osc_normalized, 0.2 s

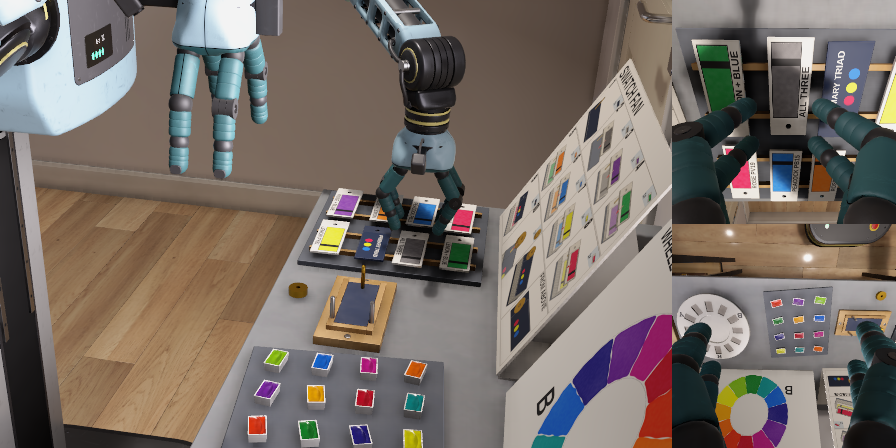R 366 -348 320, 0 0 -100, 0 100 0, 112, tips 19 -66 131, 19 66 131, -19 66 131, -19 -66 131. L 525 70 57, -1 0 -100, -100 4 1, 43, tips 19 30 131, 19 -30 131, -19 -30 131, -19 30 131. Base. Camera 579 -1092 611, -13 89 -44, 99 16 3

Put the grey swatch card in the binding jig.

[0.000, 0.000, 0.000, 0.000, 0.000, 0.000, -1.00, 0.000, 0.000, 0.000, 0.000, 0.000, 0.000, 0.000, 0.000, 0.000, 0.000, 0.000, 0.000, -0.015, 0.002, -0.050, 0.000, 0.000, 0.000, 0.21, 0.000, 0.000, 0.000, 0.000, 0.000, 0.000, 0.000, 0.000, 0.000, 0.000, 0.000, 0.000, 0.000, 0.000, 0.000]
